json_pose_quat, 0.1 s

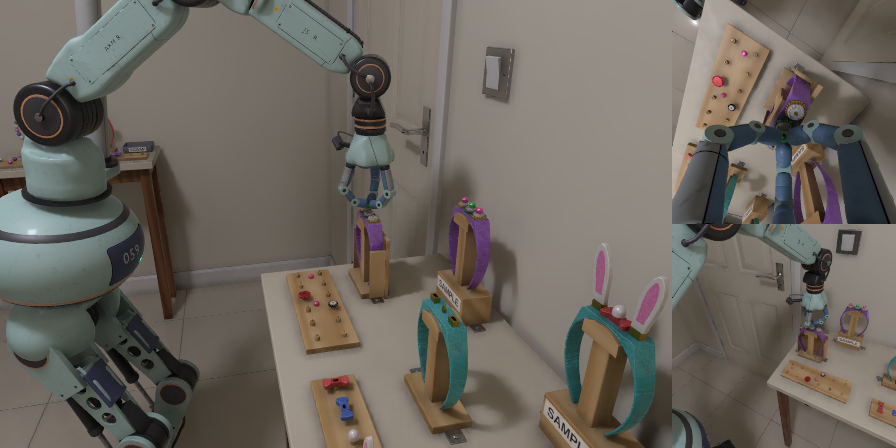R 579 4 179, 1 0 -100, 95 31 1, 7, tips 0 -11 132, 10 6 132, -10 5 133. Base. Camera 596 -917 526, -8 92 -39, 100 9 -1
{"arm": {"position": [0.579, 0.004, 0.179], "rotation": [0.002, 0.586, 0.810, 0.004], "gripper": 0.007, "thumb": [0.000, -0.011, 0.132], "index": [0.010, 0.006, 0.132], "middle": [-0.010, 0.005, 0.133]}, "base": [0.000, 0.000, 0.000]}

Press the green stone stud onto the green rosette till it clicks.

{"arm": {"position": [0.579, 0.004, 0.175], "gripper": 0.000, "thumb": [0.000, -0.005, 0.128], "index": [0.001, 0.002, 0.125], "middle": [-0.001, 0.000, 0.126]}}
